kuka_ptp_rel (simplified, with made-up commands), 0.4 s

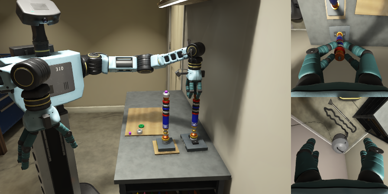R joints 108 36 -96 82 -76 97 136, 530 -172 313, 0 0 -100, 0 100 0, 112, tips 19 -66 131, 19 66 131, -19 66 131, -19 -66 131. L joints 77 61 -50 61 -110 111 134, 507 526 282, 0 0 -100, -77 63 0, 12, tips 19 16 129, 19 -12 129, -19 -19 131, -19 20 131. Torso joints 693. Base. Camera 1081 -300 658, -70 62 -36, 67 74 -2

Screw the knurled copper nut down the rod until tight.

R: PTP_REL {A1 -0.03, A2 -0.06, A3 -0.01, A4 -0.12, A5 -0.01, A6 -0.01, A7 -0.06}
L: PTP_REL {A1 1.65, A2 1.35, A3 -2.77, A4 -1.72, A5 1.07, A6 -1.50, A7 -48.91}
L: GRIP(11.9)
